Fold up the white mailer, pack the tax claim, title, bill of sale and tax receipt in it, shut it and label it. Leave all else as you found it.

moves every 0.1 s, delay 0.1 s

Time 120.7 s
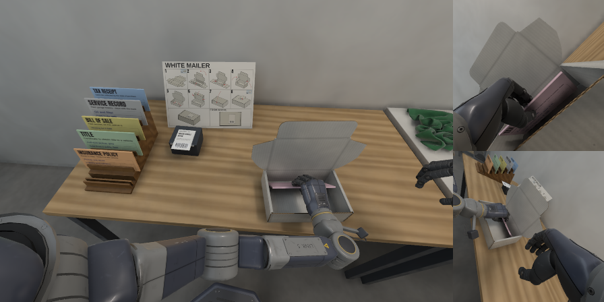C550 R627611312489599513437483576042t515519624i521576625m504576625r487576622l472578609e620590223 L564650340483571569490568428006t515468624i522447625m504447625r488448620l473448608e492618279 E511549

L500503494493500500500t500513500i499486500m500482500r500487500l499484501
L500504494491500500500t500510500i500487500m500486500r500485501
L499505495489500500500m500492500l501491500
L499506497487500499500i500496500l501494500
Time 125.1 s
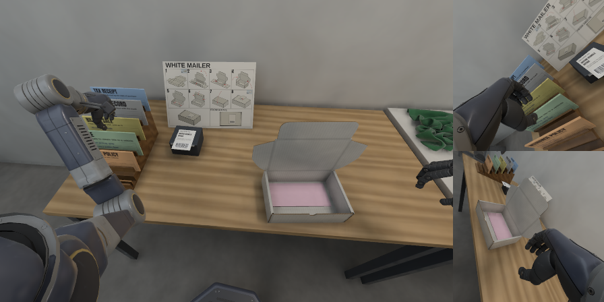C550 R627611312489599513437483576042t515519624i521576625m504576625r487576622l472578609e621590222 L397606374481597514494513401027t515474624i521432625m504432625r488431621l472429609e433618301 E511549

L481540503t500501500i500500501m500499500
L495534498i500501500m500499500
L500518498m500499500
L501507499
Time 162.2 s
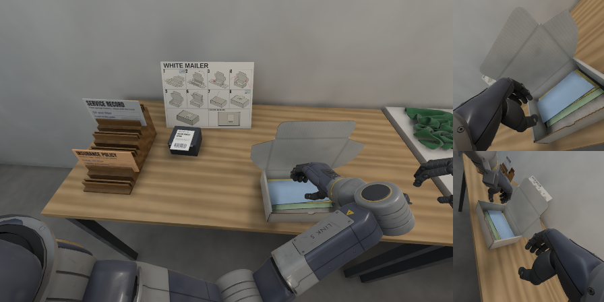C550 R625611314488599513435483574042t515519624i521576625m504576625r487576622l472578609e621590225 L554626325478596516505518402033t515478624i521430625m504429625r487428622l472426610e503613255 E510549

E454500
hold
hold
hold
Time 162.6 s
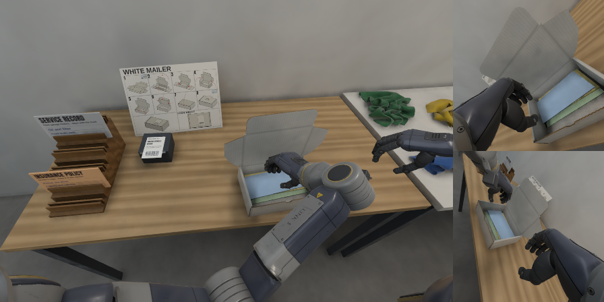C550 R609611335486599511423483562042t515519624i521576625m504576625r487576622l472578609e620590246 L537626333476596512522518404033t515478624i521430625m504429625r487428622l472426610e499613256 E500549

hold
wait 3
B499499501
B497493503
L499499499 B494484507
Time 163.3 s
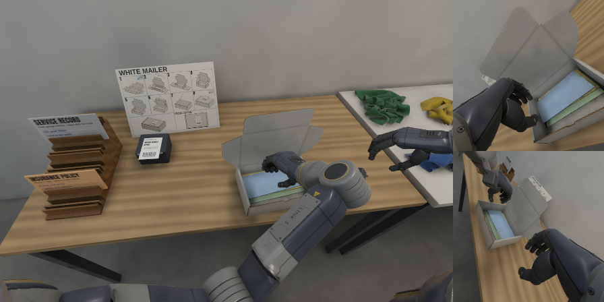C550 R608611336486599510423483562042t515519624i521576625m504576625r487576622l472578609e620590247 L537626333476596512523518404033t515478624i521430625m504429625r487428622l472426610e499613256 E500549

B491474511
B487465514
B484458517
B482453520
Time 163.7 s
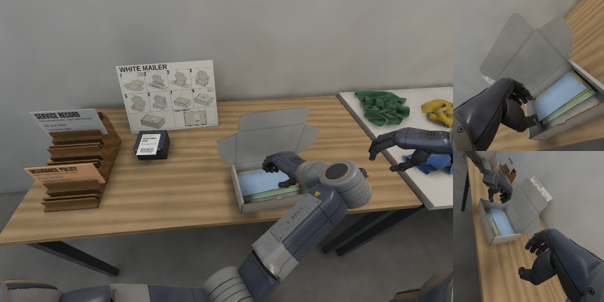C550 R609611335487599510423483562042t515519624i521576625m504576625r487576622l472578609e621590246 L537626333476596512523518404033t515478624i521430625m504429625r487428622l472426610e500613255 E500549

B481448522
B480446523
B480445524
B480445523
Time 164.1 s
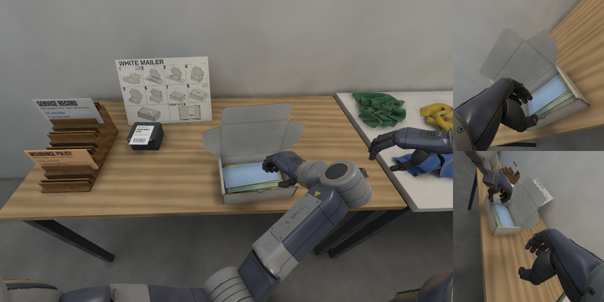C550 R608611336486599510423483562042t515519624i521576625m504576625r487576622l472578609e623590247 L537626333476596512523518404033t515478624i521430625m504429625r487428622l472426610e502613255 E500549

B481447522
B482452520
B484458518
B487464515
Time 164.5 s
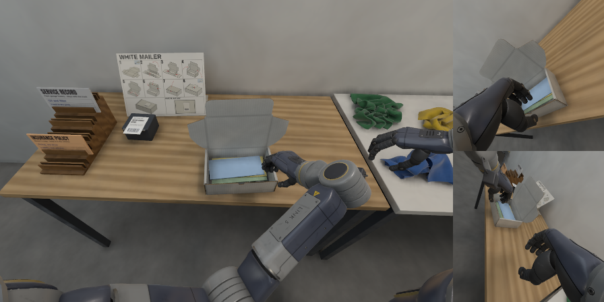C550 R608611336486598510423483562042t515519624i521576625m504576625r487576622l472578609e619590247 L536626333476596512523518404033t515478624i521430625m504429625r487428622l472426610e498613256 E500549

B490472512
B493481508
B496491504
hold
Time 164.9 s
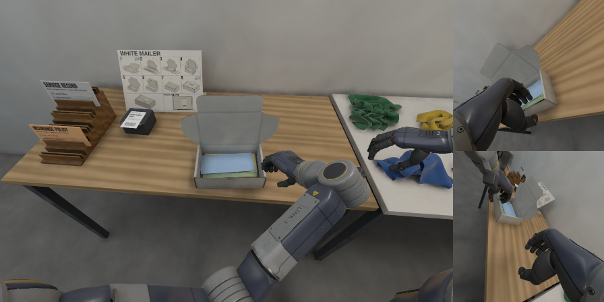C550 R607611336486598510423483562042t515519624i521576625m504576625r487576622l472578609e619589248 L536626333476596512523518404033t515478624i521430625m504429625r487428622l472426610e497613256 E500549

hold
hold
hold
hold
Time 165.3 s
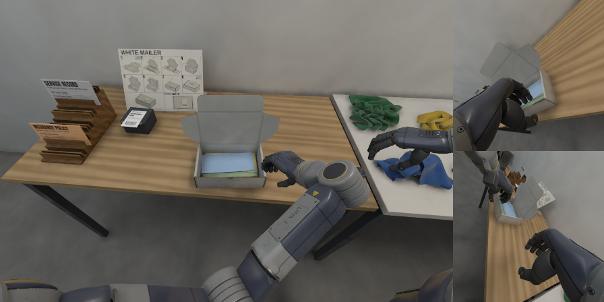C550 R608610336487599510423483562042t515519624i521576625m504576625r487576622l472578609e620589247 L536626333476596512523518404033t515478624i521430625m504429625r487428622l472426610e499613256 E500549

hold
hold
hold
hold
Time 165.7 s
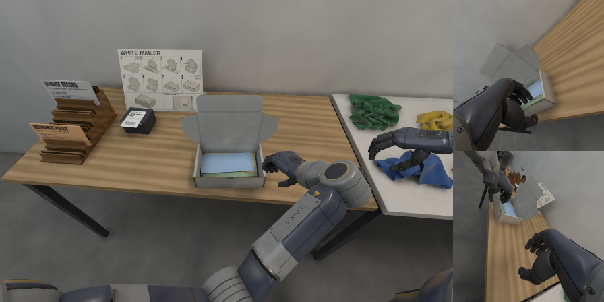C550 R608611336486599510423483562042t515519624i521576625m504576625r487576622l472578609e619590247 L536626333476596512523518404033t515478624i521430625m504429625r487428622l472426610e498613256 E500549

hold
L500499499
L500496502500500498500
L501492506499500496500e501496509
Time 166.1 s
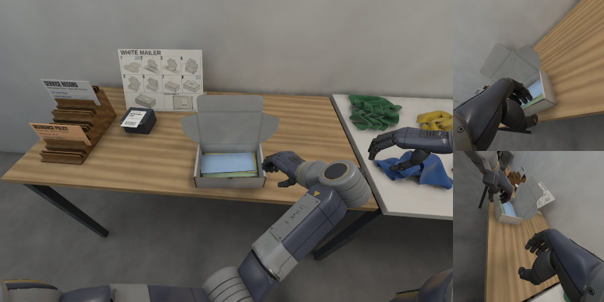C550 R608611336486599510423483562042t515519624i521576625m504576625r487576622l472578609e620590247 L537626333476596512523518404033t515478624i521430625m504429625r487428622l472426610e499613256 E500549

L503487510498501494500e501494516
L504482515498501492500e501492521
L504477519499501491500e500490526
L503472523499502490500e498487531
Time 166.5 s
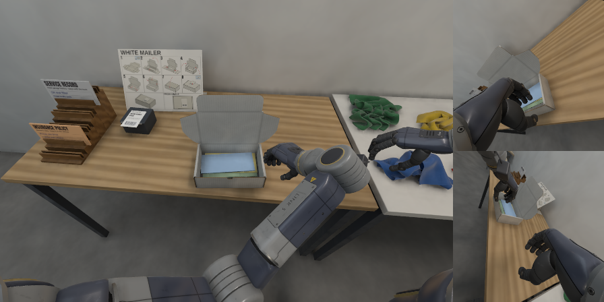C550 R608611336486599510423483562042t515519624i521576625m504576625r487576622l472578609e620589247 L539619339486599510523513404033t515478624i521430625m504429625r487428622l472426610e499609265 E500549

L501467526499503489500e494485536
L498463528500504488500e490484540
L494460529500505489500e486482542
L489458529501506490500e481480544
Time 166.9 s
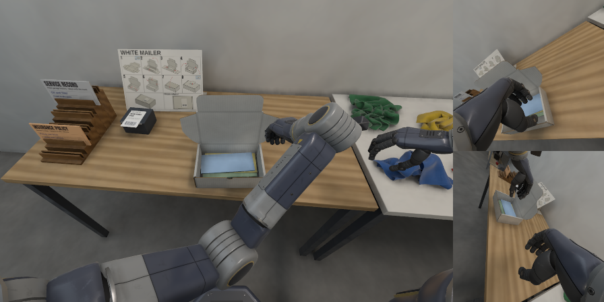C550 R608611336486599510423483562042t515519624i521576625m504576625r487576622l472578609e620590247 L540605351503600509520509402033t515478624i521430625m504429625r487428622l472426610e495602282 E500549

L485458529501506492500e475478545
L480460527501506494500e470477543
L474464524501506496500e464476541
L470468520501506498500e459476538
